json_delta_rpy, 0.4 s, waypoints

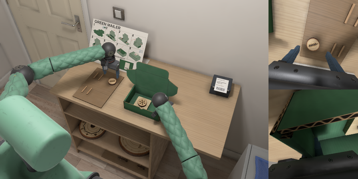R 855 -149 906, 54 -1 -84, 1 100 -1, 9. L 907 253 964, 0 0 -100, 0 100 0, 84. Base. Camera -116 -422 2172, 60 30 -75, 43 -90 -2

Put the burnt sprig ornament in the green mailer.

{"right": {"position": {"x": 0.5, "y": -0.1, "z": -0.3}, "rotation": {"roll": -0.2, "pitch": -0.3, "yaw": 0.2}, "grip": 0.00}, "left": {"position": {"x": -0.2, "y": -1.0, "z": -61.3}}, "base": {"forward": 0.0, "left": -0.1, "turn_left": 0.0}}
